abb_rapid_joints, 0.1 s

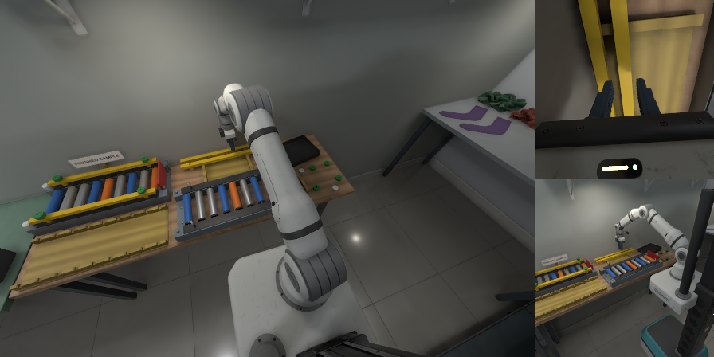R joints -9 55 68 0 57 97, 731 110 95, 0 0 -100, -100 -4 0, 31. Torso joints 522. Base. Camera -4 129 740, 59 -17 -79, -28 -96 0
MoveAbsJ [-9.4,54.7,68.0,-0.1,57.3,97.1], vmax, fine, tool0;
g_MoveTo 31.4;
Set_torso [522.1];
Set_base [0.0,0.0,0.0];

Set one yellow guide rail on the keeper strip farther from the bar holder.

MoveAbsJ [-12.2,57.3,66.8,-0.1,55.9,99.9], vmax, fine, tool0;
Set_base [0.1,0.0,0.0];
